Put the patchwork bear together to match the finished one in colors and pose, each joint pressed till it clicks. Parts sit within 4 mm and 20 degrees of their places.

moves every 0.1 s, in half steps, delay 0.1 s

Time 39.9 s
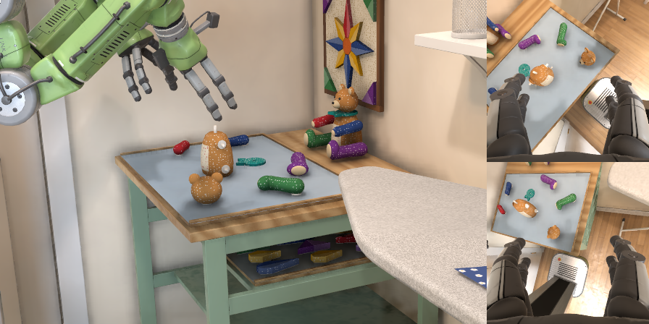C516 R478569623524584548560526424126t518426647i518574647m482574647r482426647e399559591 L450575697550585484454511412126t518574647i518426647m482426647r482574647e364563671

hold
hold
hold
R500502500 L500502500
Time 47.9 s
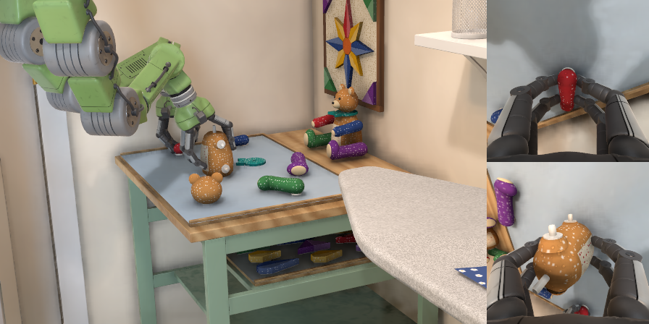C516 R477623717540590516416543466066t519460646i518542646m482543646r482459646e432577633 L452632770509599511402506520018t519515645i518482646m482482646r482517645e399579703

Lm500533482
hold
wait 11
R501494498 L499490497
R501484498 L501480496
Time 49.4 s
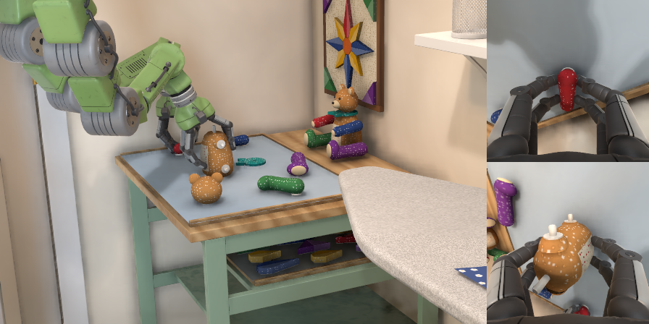C516 R477623717540590516416543466065t519460646i518542646m482543646r482459646e432577633 L452632770509599510402506520018t519516646i518482646m482482646r482517645e399579703

R505468497505502497500 L509466492496494499500
R511456497509504497500 L517454485490484499500
R528454498521508494500 L533440475479468500500
R546458502533512489500 L551434466470454501500
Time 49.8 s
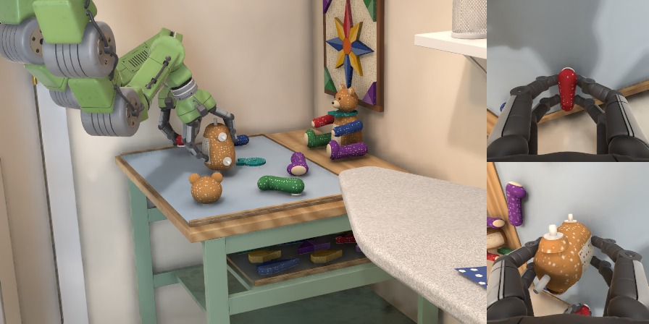C516 R479617717541589519416545469065t519460646i518542646m482543646r482459646e432578633 L454625768509599506401508513018t519516646i518482646m482482646r482517645e400578704

R567472500547518485500 L566432456461442504500t499476488i500534482m500536480r500467482
R584480501559520485500 L577434449455434509500t499473485i500538478m500539476r500463478
R590488501567520488500 L580434446454430513500t500470483i500541474m500543472r500459474
R587490503566518490500e501518463 L580434446455430517500t500469482i500543473m500544470r500458472e562416543
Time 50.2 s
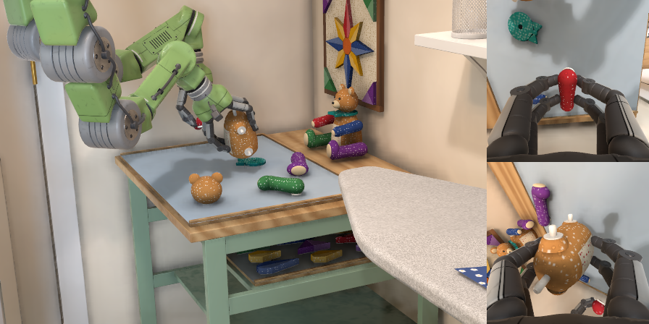C516 R494612719552574542419558498065t519460646i518542646m482543646r482459646e433582624 L468611759507598482405501470018t518516646i518482646m482482646r482517645e411569713

R575492503557514491500e504520461 L578434445455432523500e561404540
R556492501546510494500 L576434444454434527500e563408539
R534494498528504496500e502510488 L576438444455438530500e564416537
R517494499516502497500e502502492 L574440446458442533500e561428534
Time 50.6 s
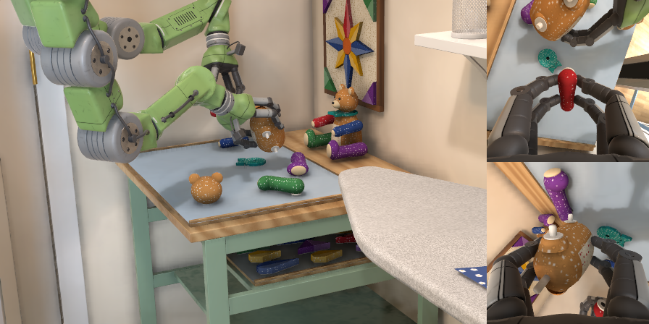C516 R508610720560553560422557527065t519460646i518542646m482543646r482459646e433586616 L485598747505589455431470434017t519515645i518482645m482482646r482517645e423552721

R505498497e501502498 L565454447464452533500e553458523
Re500500500 L554470450471462526500e542486513
L535490456480474517500
L519500466489486507500
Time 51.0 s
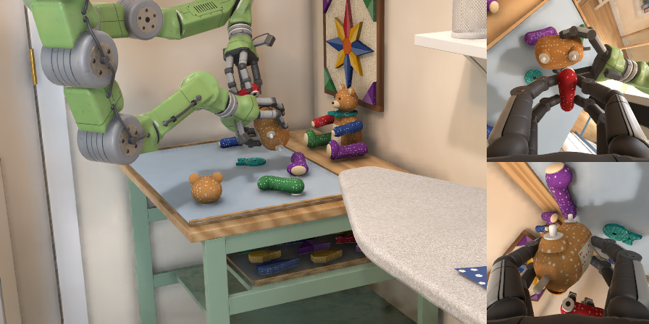C516 R510610721561550562423557529065t519460646i518542646m482543646r482459646e433586615 L498590737505577436463442427017t519515645i518482645m482482646r482517645e434542726

L507504479497494503500t500472485i500540476m500542474r500461476
R499498497502500501500 L501502490t500477489i500533483m500535481r500468483
R499498497 Lt500478490i500531484m500534482r500469484
hold
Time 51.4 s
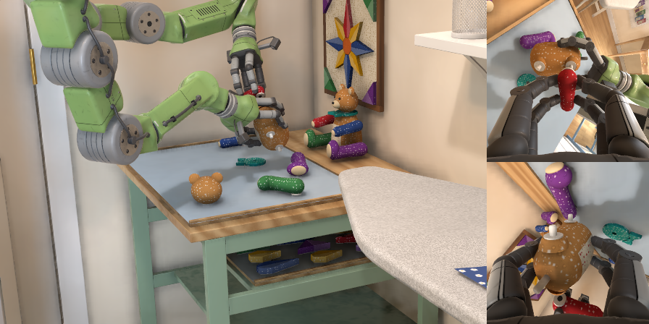C516 R510610721561550562423556530065t519460646i518542646m482543646r482459646e433586615 L500591733505575435468439427018t519516646i518482646m482482646r482517645e436544726

hold
Rt499533491i501448479m501448481r501550482 L499502491501504498500
L499504485503508497500
L500510479503510497500
L501512477503510497500
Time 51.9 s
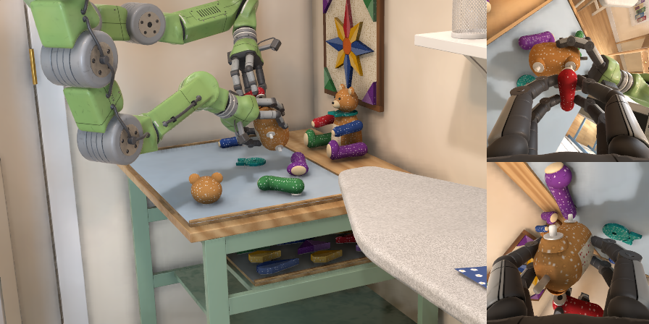C516 R510610721560550562423556530065t519460646i518542646m482543646r482459646e433586615 L500592732505576435465440428018t519516646i518482646m482482646r482517645e436545725

R499496497 L501516477503508499500
R498496499 L503514478
R497492503 L502514480
R496490507 L502512482
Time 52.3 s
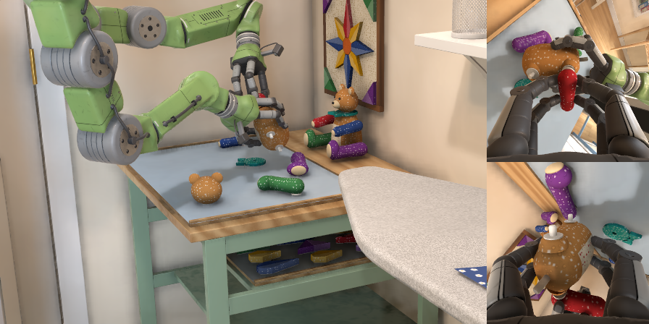C516 R510610721560550562423556530065t519460646i518542646m482543646r482459646e433586615 L501595728502577436461442429018t519516646i518482646m482482646r482517645e437547722

R494482511 L500512481t499476489i501533483m501536480r501466482
R493474517 L501514477t499473486i501537479m501539476r501462478
R491470520t499534490i500449480m500449482 L502514475t500469483i500541475m500542474r500459474
R491468520 L502516473t500468481i500543473m500543472r500457472
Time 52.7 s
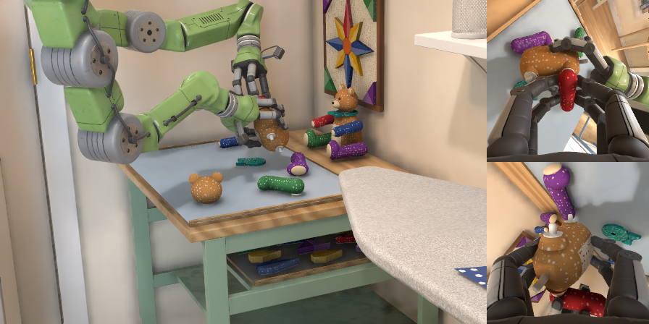C516 R510611721560551561422556530066t519460646i518541647m482543646r482459646e434586615 L501597727503577437461442428017t518516646i518482645m482482645r482517645e436549721

R491470516 L501512477
R493474510501498496500 L499508483m500543473
R495480503 L497500491
R495488494 L495494496
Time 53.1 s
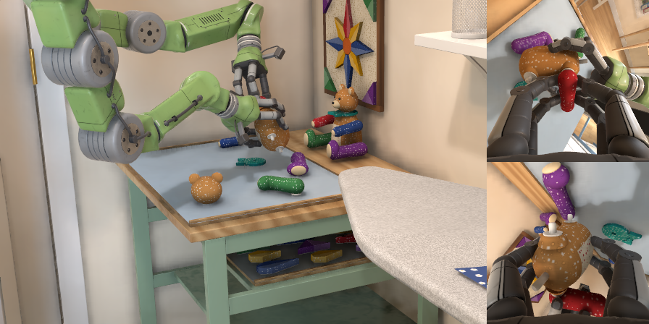C516 R510611721560551562422555530066t520460646i518541647m482543646r482459646e434586616 L501597727503577437461443428016t518515645i518483645m482483645r482517645e436549721

R498494493 L494494500
R498498493 L496494501
hold
hold
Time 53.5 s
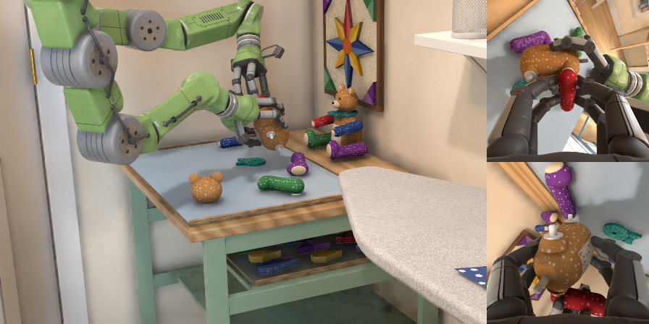C516 R509610721560550563423556529065t519460646i518542646m482543646r482459646e433586615 L501596727502577436461442429017t519515645i518483645m482482645r482517645e437548722

hold
R499500496
Lt500476487i500534481m500535481r500466481
Lt500491497i500513496m500513496r500487496
L498496499t500501500i500500501m500500501r500500501
Lt500501500i500499500m500499500r500501500
Lt500501499i500499499m500499499r500501499
Lt500501499i500499499m500499499r500501499
R497498495 Lt500505500i500495500m500495500r500505500
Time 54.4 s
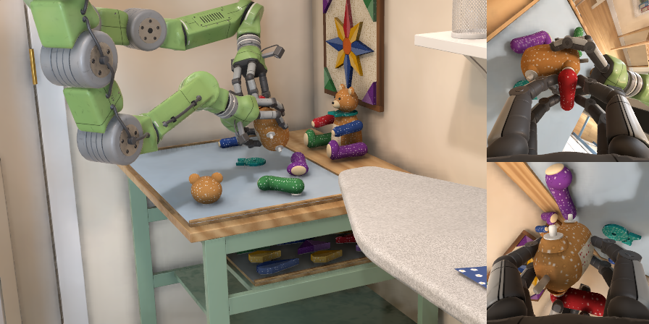C516 R510610720560550562423557529065t519460646i518542646m482543646r482459646e433586615 L501596727502577436461442429023t519519646i518480646m482480646r482519646e437548722

R487496488 L497490503t500507500i500494500m500494500r500506500
R473492479502500501500 L498484508501500498500t500507500i500494500m500495500
R449490463504500501500 L499476510502506492500t500504500i500498500m500498500r500503500
R429488446508502502500 L499474508504516487500t500503500i500497500m500496500r500504500
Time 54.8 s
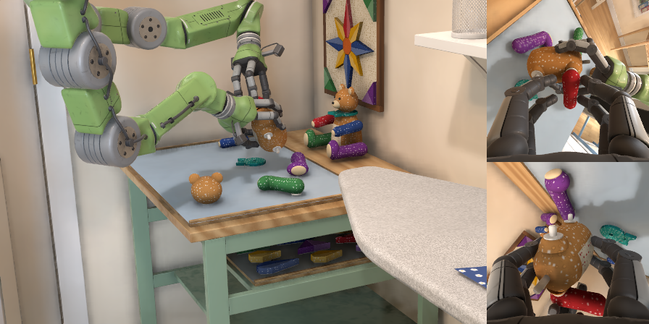C516 R507610718560550562423556529065t519460646i518542646m482543646r482459646e432587612 L501595729502577436460442429037t519527646i518474646m482475646r482524646e437547723

R407490431510502501500 L502480494510532474500t500505500i500494500m500493500r500506500
R394496422510502503500 L505490477514550462500t500505501i500494501m500494501
R389504419508500502500 L510506455518568451500t500503500
R392512417508500502500 L514516442522580444500
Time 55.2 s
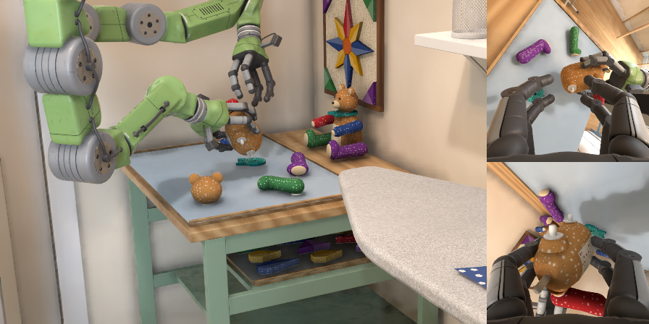C516 R490609706560548564422553533065t519460646i518542646m482543646r482459646e422590596 L502591728503580440437455437047t519532647i518469646m482469646r482531646e437544721

R395522421508500502500 L517526434523588442500e492526447
R400526426510502503500 L517526434524590445500e488520446
R414526439 L517526434525592447500
R435522452506500502500 L517524434524594451500
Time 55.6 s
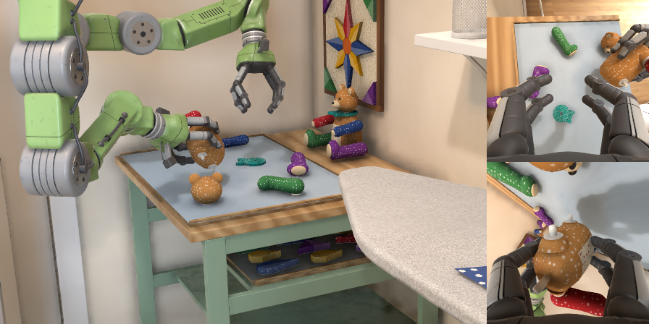C516 R469612690560546566421550537065t519460646i518542646m482543646r482459646e417588573 L505596716503588452401495484050t519533646i518468647m482468647r482533646e435549711

R460514473 L517524434525596455500
R479508487 L516526436526598458500
R491504495 L514526435527598462500
L514526435527600467500
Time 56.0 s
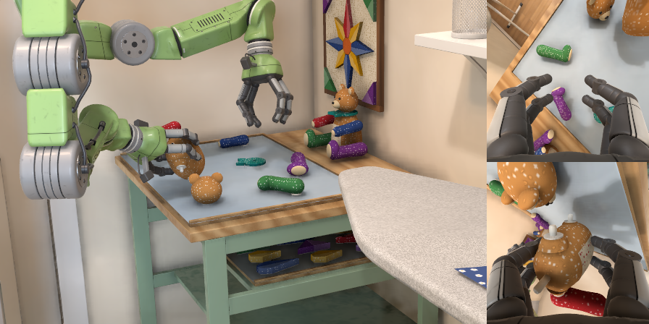C516 R460616683559545567421548538065t519460646i518542646m482543646r482459646e419586564 L509602704506594466417523551050t519533646i518468647m482468647r482533646e433553700

L514524435528600471500
L514526435527602473500
L517526434528604477500
Re499500502 L516528436529602482500e505494458
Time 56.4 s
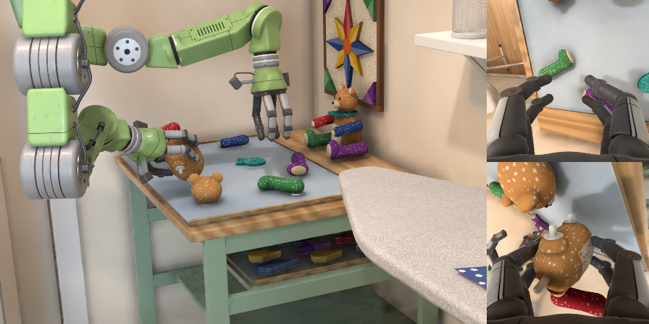C516 R459616683559545567421548538065t519460646i518542646m482543646r482459646e419586564 L513607691507598481477520595050t519533646i518468647m482468647r482533646e432555691

L515528440528596486500
L513530447525586489500
L509528459519568493500
L507524473514546496500
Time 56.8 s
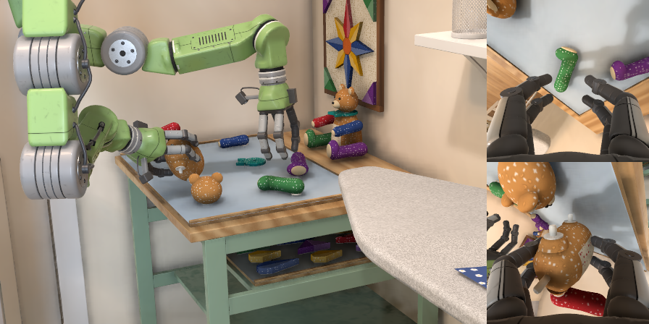C516 R460616683559545567421548538065t519460646i518542646m482543646r482459646e419586564 L516614679509599495545500589050t519533646i518468647m482468647r482533646e433555683

Ri499448480m499448481r499550481 L502516486507524498500
L500510494
hold
hold
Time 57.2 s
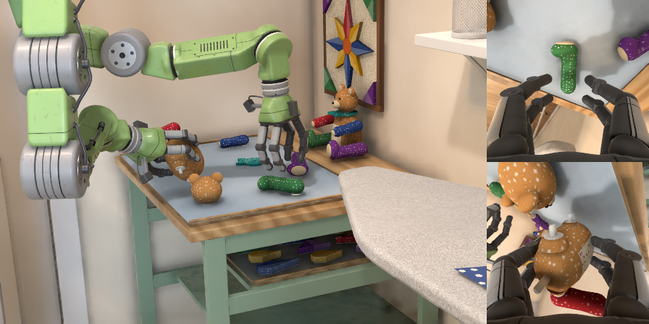C516 R460616683559545567421548538065t519460646i518542647m482543646r482459646e419586564 L518618675510600499564494577050t519533646i518468647m482468647r482533646e434555680

hold
L497498501
Ri499448480m499448481r499550481
R496498501i499448480m499448481r499550481 L497498503
Ri499448480m499448481r499550481
Ri499448480m499448481r499550482
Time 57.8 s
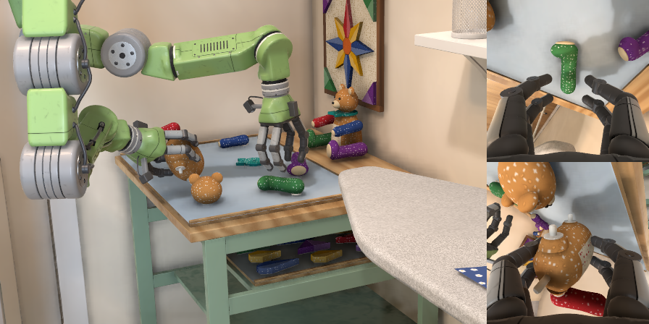C516 R459616683559545567421548538065t519460646i518542647m482543646r482459646e419586564 L518618675510600499563494577050t519533646i518468647m482468647r482533646e434555680

R497500501i499448480m499448481r499550482
Ri499448480m499448481r499550481
Ri499448480m499448481r499550481 L497502501
Ri499448480m499448481r499550482 L500510500501502498500
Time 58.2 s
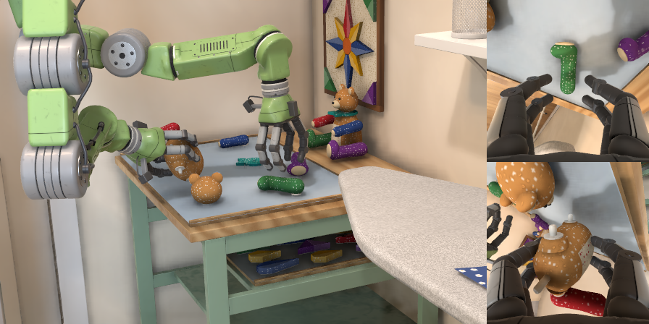C516 R459616683559545567421548538065t519460646i518542647m482543646r482459646e419586564 L518618675510600499563494577050t519533646i518468647m482468647r482533646e434555680

Ri499448480m499448481r499550482 L500522500
Ri499448480m499448481r499550482 L503540499
Ri499448480m499448481r499550481 L504554499t500498501i500503500m500503500r500498501
Ri499448480m499448481r499550481 L504548499t500495501i500506500m500506500r500496501
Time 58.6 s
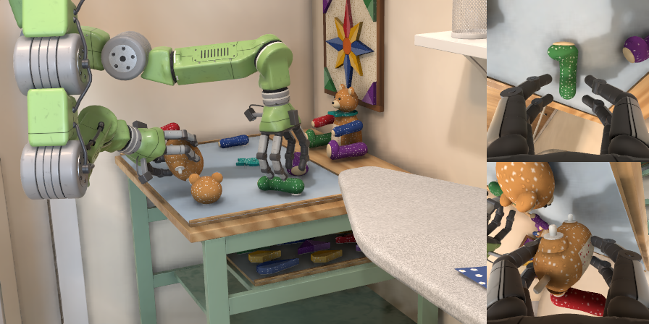C516 R459616683559545567421548538065t519460646i518542647m482543646r482459646e419586564 L518624675510599499564494577050t519533646i518468647m482468647r482533646e435557680

Ri499448480m499448481r499550482 L502536501t500495500r500495500
Rt500533491i499448480m499448481r499550482 L500520500t500494500i500506500m500506500r500494500
Ri499448480m498448481r499550482 Lt500494500i500506500m500506500r500494500
Ri498448480m498448481r498550481 L498500499t500494500i500506500m500506500r500495500
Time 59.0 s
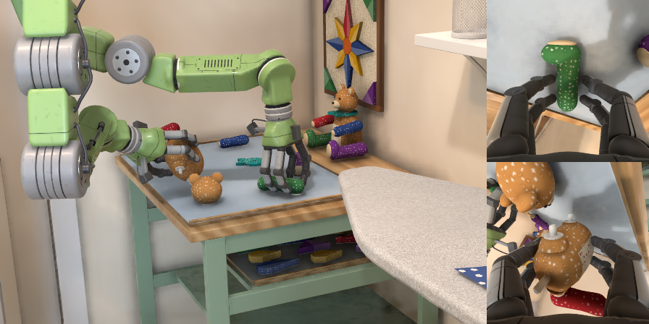C516 R459616683559545567421548538065t519460646i518542647m482543646r482459646e419586564 L519631675510599499564494577037t519527647i518474647m482474647r482527647e436559680

Ri498448480m498448481r498550481 Lt500494500i500506500m500506500r500494500
Ri498448480m498449481r498550482 Lt500498499i500502499m500502499r500498499
Ri498448480m498449481r498550482 Lt500486495i500520493m500520493r500480493
Ri498448480m498448481r498550482 Lt500474488i500537481m500537481r500463482
